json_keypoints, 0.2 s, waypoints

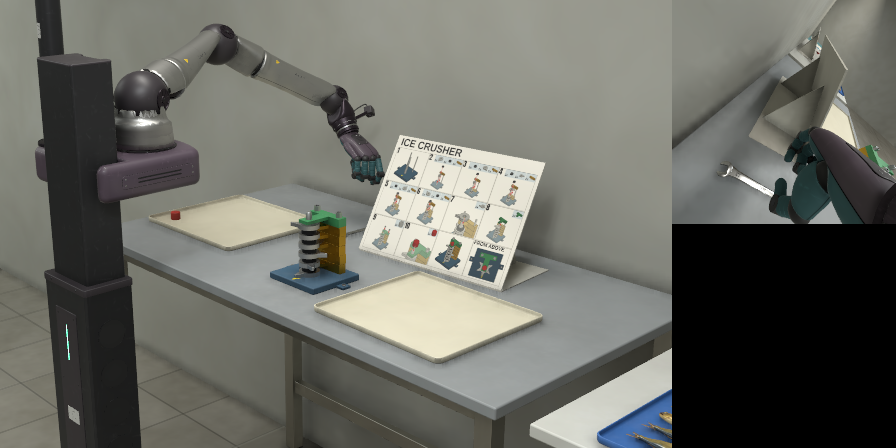R 678 -71 122, -1 0 -100, -6 -100 0, 13, tips 17 27 107, 18 67 108, 6 43 75, -10 40 66, -22 39 60. Base. Camera -1142 -1862 813, 66 69 -30, 72 -69 0
{"arm": {"points": [678.6, -70.3, 242.1, 678.9, -53.9, 122.0, 676.9, -87.2, 122.1], "thumb": [17.3, 26.7, 106.8], "index": [17.6, 67.1, 108.0], "middle": [6.0, 43.1, 74.6], "ring": [-9.8, 40.3, 66.5], "little": [-21.5, 39.2, 60.1]}, "base": [0.0, 0.0, 0.000]}

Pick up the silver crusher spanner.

{"arm": {"points": [678.5, -70.6, 183.3, 678.1, -54.2, 63.2, 677.3, -87.9, 63.3], "thumb": [17.3, 26.5, 106.9], "index": [17.6, 67.5, 108.1], "middle": [6.0, 43.1, 74.7], "ring": [-9.9, 40.3, 66.6], "little": [-21.4, 39.2, 60.3]}, "base": [0.0, -0.1, 0.000]}
